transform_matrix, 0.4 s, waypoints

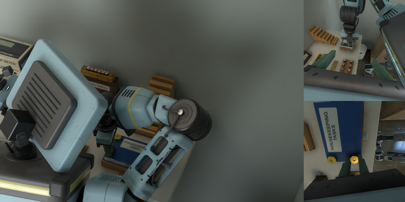R 392 -158 73, -1 -1 -100, -100 -2 1, 22. L 365 62 255, -2 -84 -54, -98 11 -14, 110. Base. Camera -530 -492 1295, 69 14 -71, 20 -98 0
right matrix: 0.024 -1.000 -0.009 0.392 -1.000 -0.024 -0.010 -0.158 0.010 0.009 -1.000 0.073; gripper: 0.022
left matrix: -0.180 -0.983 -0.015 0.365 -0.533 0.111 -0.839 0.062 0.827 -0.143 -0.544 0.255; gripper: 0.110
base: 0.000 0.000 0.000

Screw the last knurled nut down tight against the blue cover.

right matrix: 0.774 -0.633 -0.006 0.392 -0.633 -0.774 -0.013 -0.158 0.004 0.014 -1.000 0.073; gripper: 0.037
left matrix: -0.180 -0.983 -0.017 0.365 -0.534 0.112 -0.838 0.061 0.826 -0.142 -0.546 0.255
